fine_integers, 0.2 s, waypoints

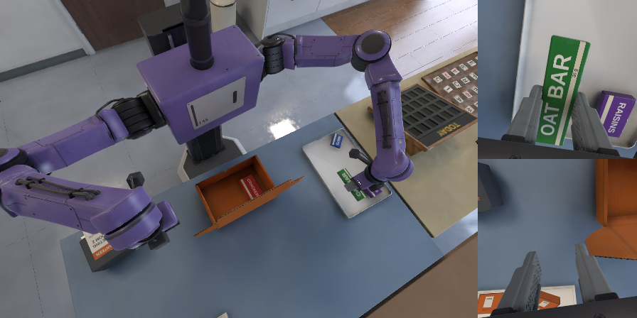R 394 -300 288, -1 -3 -100, 0 100 -3, 40. L 569 307 75, -1 0 -100, 7 100 0, 35. Base. Camera 512 -187 835, -30 23 -93, 53 85 4
39371,-30045,28780,-11,-31333,528,4023,56904,30712,7473,-1029,-31346,6,3486,0,0,0

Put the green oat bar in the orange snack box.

39362,-30049,28784,-12,-31337,525,4023,54632,28969,11456,-1022,-31334,4,2605,9,-1,1
